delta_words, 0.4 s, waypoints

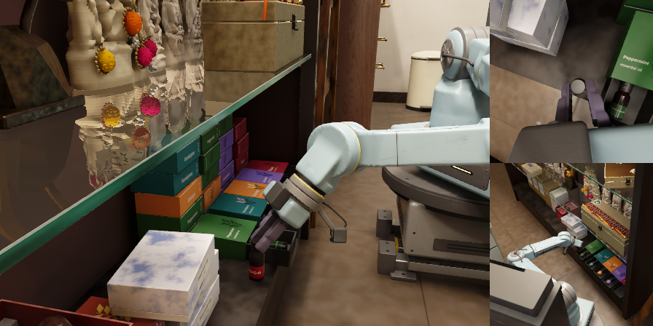R 27 346 640, -63 76 -16, -24 0 97, 19. Base. Camera 417, 0 31 95, 100 0 0

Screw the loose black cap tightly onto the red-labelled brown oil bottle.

R left 1 down 13 cw 10 close 19 B500500500
